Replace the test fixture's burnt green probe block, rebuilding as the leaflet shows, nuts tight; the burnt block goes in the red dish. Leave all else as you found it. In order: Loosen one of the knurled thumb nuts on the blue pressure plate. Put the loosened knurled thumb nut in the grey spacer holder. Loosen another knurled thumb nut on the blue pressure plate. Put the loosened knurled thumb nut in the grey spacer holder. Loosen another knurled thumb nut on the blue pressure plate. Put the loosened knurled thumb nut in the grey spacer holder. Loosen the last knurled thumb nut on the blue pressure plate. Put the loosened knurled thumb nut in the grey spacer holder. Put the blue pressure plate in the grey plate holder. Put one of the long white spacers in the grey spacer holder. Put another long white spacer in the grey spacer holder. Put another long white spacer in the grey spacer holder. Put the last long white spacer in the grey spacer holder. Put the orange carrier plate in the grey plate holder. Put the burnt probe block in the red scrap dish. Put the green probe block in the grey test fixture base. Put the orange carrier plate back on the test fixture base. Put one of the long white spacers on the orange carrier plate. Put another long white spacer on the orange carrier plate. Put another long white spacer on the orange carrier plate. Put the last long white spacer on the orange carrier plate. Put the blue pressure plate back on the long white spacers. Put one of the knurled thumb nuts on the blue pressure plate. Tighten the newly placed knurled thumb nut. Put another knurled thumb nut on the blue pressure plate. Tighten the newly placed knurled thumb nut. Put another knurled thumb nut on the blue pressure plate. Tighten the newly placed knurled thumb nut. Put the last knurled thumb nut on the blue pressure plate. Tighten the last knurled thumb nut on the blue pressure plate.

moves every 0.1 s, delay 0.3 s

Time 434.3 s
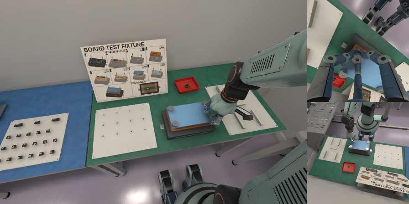C556 R564633316500600500400500498020t500481645i515508645m484510645e548508257 E490556

R500501501500560500500
R501501501500559500500
R501500501500559499500
R501500500500560499500
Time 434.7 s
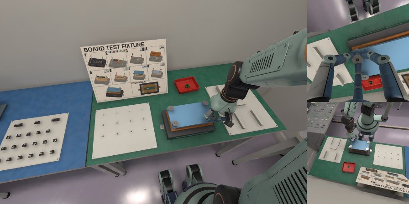C556 R564633316500600500428500570020t500481645i515508645m485510645e548509257 E490556

R501501500500560500500
R501501500500560500500
R501500500500560500500t500520489m518484487
R500500500500560499500
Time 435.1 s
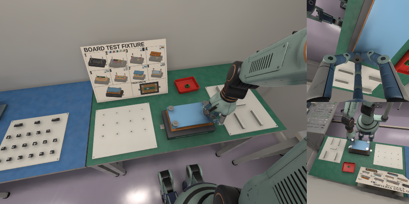C556 R565633316501600500509500600020t500481645i515508645m485510645e548509257 E490556

R500501500500559499500
R500501500500559499500
R500500499500559499500
R500500499500560499500
